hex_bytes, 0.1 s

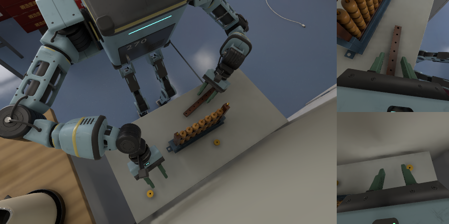R -45 674 20, 39 75 -54, -82 0 -58, 46. L 160 736 387, -46 78 -42, -67 0 74, 46. Base. Camera 1595, -1 92 39, 100 1 0

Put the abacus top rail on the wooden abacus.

7B389689B800800800956800800800800800800952800800800
